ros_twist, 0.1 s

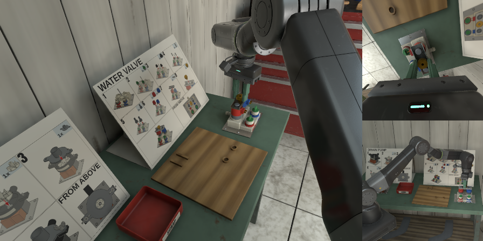R 726 -268 109, 0 0 -100, 94 33 0, 26. Camera 137 208 596, 73 -30 -62, -44 -90 -7

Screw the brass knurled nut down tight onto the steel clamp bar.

twist: {linear: {x: 0.000, y: 0.000, z: 0.000}, angular: {x: 0.00, y: 0.00, z: -2.22}}
gripper: {position: 0.000}
